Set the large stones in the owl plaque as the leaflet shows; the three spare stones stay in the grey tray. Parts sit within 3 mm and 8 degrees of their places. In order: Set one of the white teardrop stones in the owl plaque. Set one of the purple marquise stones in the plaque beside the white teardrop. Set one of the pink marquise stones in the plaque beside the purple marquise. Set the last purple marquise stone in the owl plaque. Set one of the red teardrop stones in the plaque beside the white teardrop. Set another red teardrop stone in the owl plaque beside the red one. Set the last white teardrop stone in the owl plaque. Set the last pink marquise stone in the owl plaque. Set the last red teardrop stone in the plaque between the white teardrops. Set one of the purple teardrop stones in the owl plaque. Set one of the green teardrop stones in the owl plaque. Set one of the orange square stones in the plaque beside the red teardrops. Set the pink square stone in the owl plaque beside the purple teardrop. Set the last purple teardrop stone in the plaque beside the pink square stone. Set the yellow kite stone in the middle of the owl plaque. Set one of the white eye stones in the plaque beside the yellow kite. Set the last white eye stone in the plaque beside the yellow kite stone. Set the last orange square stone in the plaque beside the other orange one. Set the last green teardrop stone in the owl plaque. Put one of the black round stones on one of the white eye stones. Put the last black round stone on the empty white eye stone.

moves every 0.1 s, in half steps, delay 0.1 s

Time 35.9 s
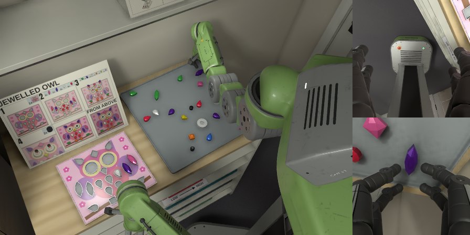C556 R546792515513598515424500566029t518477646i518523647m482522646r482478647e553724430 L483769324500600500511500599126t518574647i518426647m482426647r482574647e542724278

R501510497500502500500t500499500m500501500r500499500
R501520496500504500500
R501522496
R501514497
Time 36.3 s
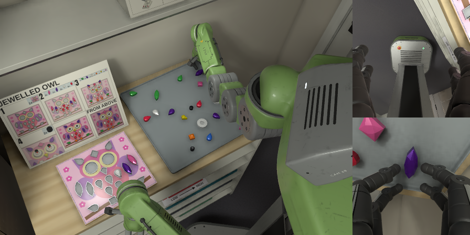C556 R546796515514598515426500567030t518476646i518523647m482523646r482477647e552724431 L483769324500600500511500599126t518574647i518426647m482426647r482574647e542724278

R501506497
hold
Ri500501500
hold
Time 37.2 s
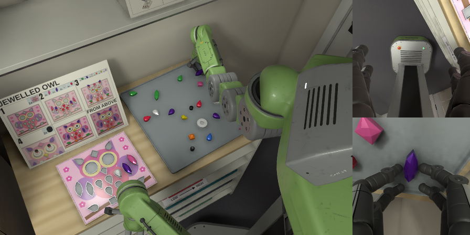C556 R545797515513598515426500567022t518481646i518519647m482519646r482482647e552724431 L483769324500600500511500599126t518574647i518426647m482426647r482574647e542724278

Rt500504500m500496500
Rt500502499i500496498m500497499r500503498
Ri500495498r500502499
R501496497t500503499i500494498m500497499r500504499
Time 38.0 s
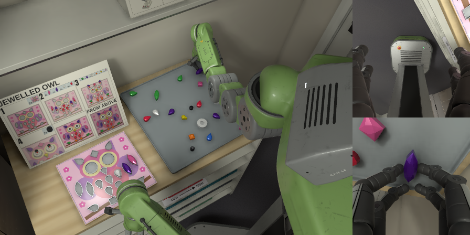C556 R545793515513598515425500566018t518482646i518516646m482513645r482489645e552725429 L483769324500600500511500599126t518574647i518426647m482426647r482574647e542724278

R470472457500490500500
R456482438500484500500
R441492420500480500500
R431498406499476498500
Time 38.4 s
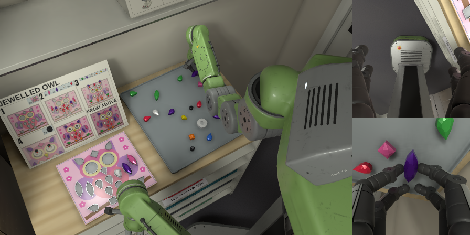C556 R536789503511598517419499558018t518482646i518516646m482513645r482489645e550734418 L483769324500600500511500599126t518574647i518426647m482426647r482574647e542724278

R424500398497474499500
R423500396498474501500
R424500398498472501500
R422500399498472501500
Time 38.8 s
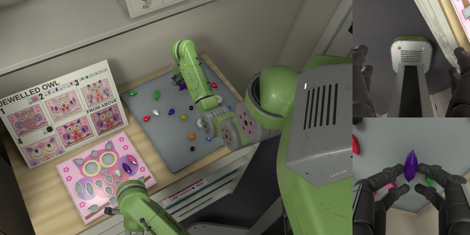C556 R520789482508598519409499542018t518482646i518516646m482513645r482489645e548743402 L483769324500600500511500599126t518574647i518426647m482426647r482574647e542724278

R422500399500474500500
R422500397498474501500
R423500396498472501500
R423500394498472501500
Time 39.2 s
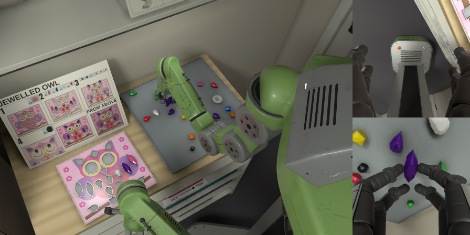C556 R503789461504598520403500523018t518482646i518516646m482513645r482489645e547747390 L483769324500600500511500599126t518574647i518426647m482426647r482574647e542724278

R423500396498474501500
R423500396498474501500
R422500397500472500500
R422500397498472501500
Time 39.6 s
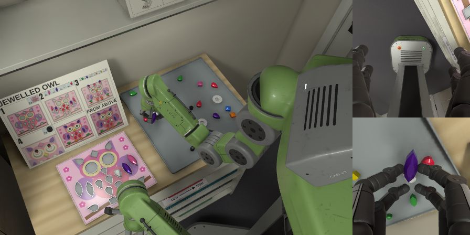C556 R487789440501598521400500504018t518482646i518516646m482513645r482489645e545748381 L483769324500600500511500599126t518574647i518426647m482426647r482574647e542724278

R423500394498474501500
R423498394498474501500
R423498396498472501500
R423498396498472501500
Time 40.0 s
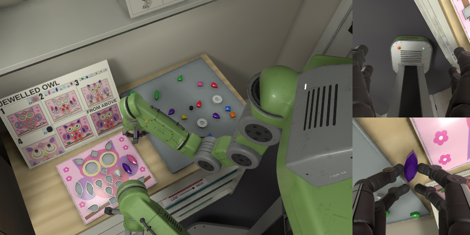C556 R470789418497598520401501485018t518482646i518516646m482513645r482489645e541748377 L483769324500600500511500599126t518574647i518426647m482426647r482574647e542724278

R423500394498474501500
R421500395499474503500
R422498397499474503500
R423498396498472501500
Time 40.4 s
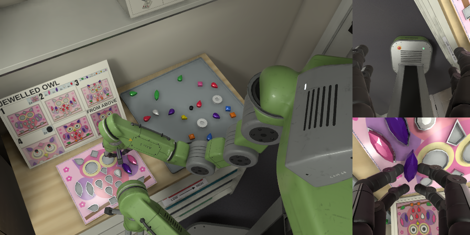C556 R453789396494598519406501466018t518482646i518516646m482513645r482489645e532745372 L483769324500600500511500599126t518574647i518426647m482426647r482574647e542724278

R423498394498472501500
R426498397499474503500
R436498409499476503500
R447498424499480503500
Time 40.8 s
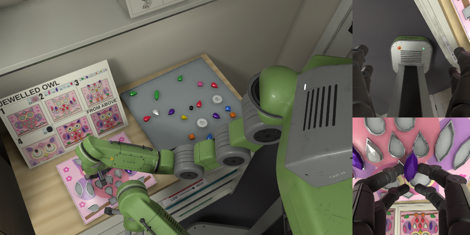C556 R438789375490598518414501449018t518482646i518516646m482513645r482489645e520740366 L483769324500600500511500599126t518574647i518426647m482426647r482574647e542724278

R463502449499486503500
R478506469498492501500
R489508487
R496508495
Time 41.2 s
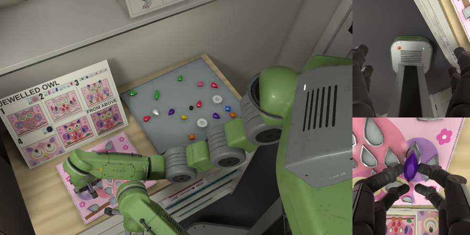C556 R432791368490598517417501444018t518482646i518516646m482513645r482489645e515737363 L483769324500600500511500599126t518574647i518426647m482426647r482574647e542724278

hold
R503502501
hold
R502500499501500502500
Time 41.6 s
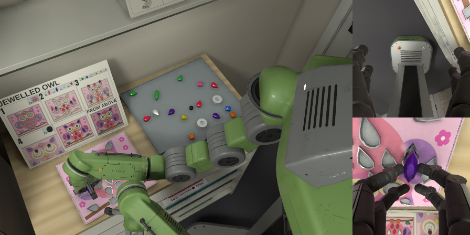C556 R432792368489598516417500444018t518482646i518516646m482513645r482489645e516737363 L483769324500600500511500599126t518574647i518426647m482426647r482574647e542724278

R502498499
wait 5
R503498501
hold
hold
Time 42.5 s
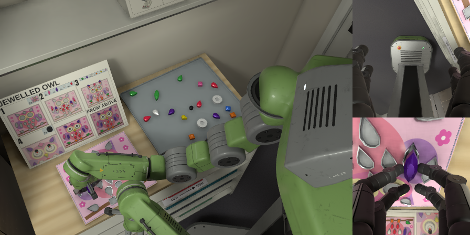C556 R432792368489598517417500444018t518482646i518516646m482513645r482489645e516738363 L483769324500600500511500599126t518574647i518426647m482426647r482574647e542724278

hold
R502508499500498500500
R501516497
R501516497
R502510499
